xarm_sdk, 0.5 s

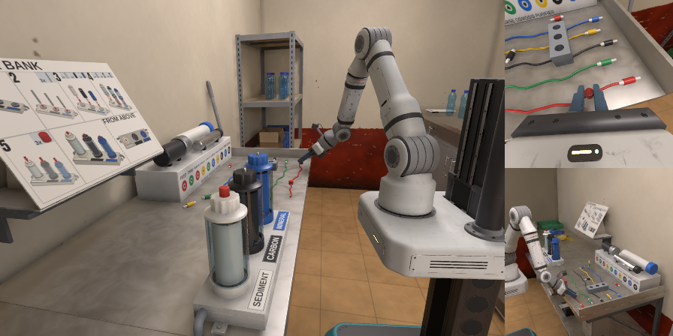R 331 -472 37, 73 -26 -64, -34 -94 -1, 16. Base. Camera 431 832 413, 9 -95 -30, -100 -9 -3
arm.set_servo_cartesian([331.0, -471.9, 36.7, -179.5, -50.5, -20.1])
arm.set_gripper_position(126)
base.move(0.0, 0.0, 0.0)

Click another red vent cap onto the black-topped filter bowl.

arm.set_servo_cartesian([358.0, -366.5, 88.8, -179.1, -50.3, -7.5])
arm.set_gripper_position(2)
base.move(-0.1, 0.0, 0.0)
